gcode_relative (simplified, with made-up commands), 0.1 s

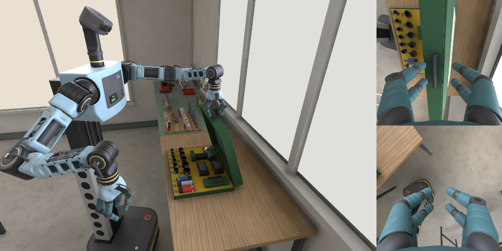R 302 -478 260, 0 0 -100, -34 -94 0, 24, tips 18 -20 131, 19 21 131, -19 20 131, -19 -20 131. L 609 114 372, 4 1 -100, 95 31 4, 48, tips 19 32 131, 19 -32 131, -19 -32 131, -19 32 131. Base. Camera 605 -919 812, -12 88 -45, 99 13 -1

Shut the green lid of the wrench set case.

T1 G91 G1 X0.0 Y0.0 Z0.0 A0.0 B0.0 C0.0 S24.2
T2 G91 G1 X-3.0 Y-1.1 Z-1.8 A0.1 B-0.3 C0.0 S47.8
